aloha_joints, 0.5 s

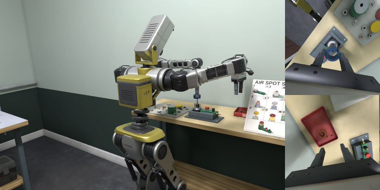R joints 105 44 -105 68 102 -90 -64, 544 -328 153, 0 0 -100, -100 8 0, 50. L joints 95 -7 -86 78 94 -94 -151, 384 -121 145, 0 0 -100, 84 55 0, 45. Torso joints 407. Base. Camera -975 -908 536, 71 67 -23, 67 -74 -6
[1.658, -0.129, -1.505, 1.357, 1.643, -1.641, -2.640, 0.41, 1.832, 0.776, -1.831, 1.182, 1.772, -1.571, -1.113, 0.46, 0.407, 0.000, 0.000, 0.000]

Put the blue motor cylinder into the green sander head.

[1.602, -0.125, -1.546, 1.369, 1.595, -1.598, -2.633, 0.32, 1.832, 0.776, -1.831, 1.182, 1.772, -1.572, -1.113, 0.46, 0.407, 0.000, 0.000, 0.000]
